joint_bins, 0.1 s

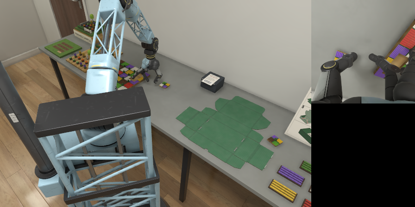R joints 18 52 -14 95 20 35 -99, 685 -328 64, 0 1 -100, 56 83 1, 33, tips 0 -29 175, 30 124 157, 0 27 178, -30 124 157. Torso joints 578. Base. Camera -589 -61 999, 73 -17 -66, -24 -97 -2

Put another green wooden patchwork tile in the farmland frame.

134 126 127 134 130 125 129 54 128 128 128 128 129 128 128 128 128 128 128 128 128 128 128 128
